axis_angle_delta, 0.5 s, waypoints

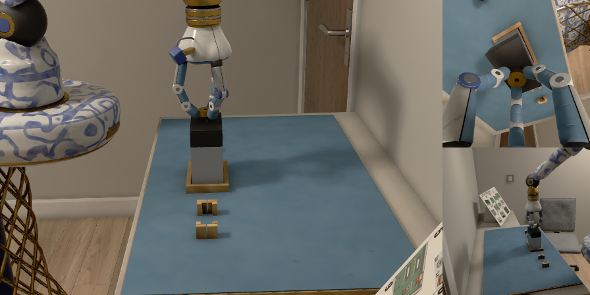R 476 -80 150, 0 0 -100, -76 65 0, 21, tips 0 -18 146, 17 9 147, -16 9 146. Camera 777 -1006 471, -26 89 -38, 96 28 -2

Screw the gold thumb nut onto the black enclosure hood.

position: 0.0 -0.1 -0.5; rotation: 0.00 0.00 -1.00 23.9; gripper: 0.6; thumb: 0.0 1.0 -0.4; index: -1.6 -0.8 -0.8; middle: 1.4 -0.7 -0.7
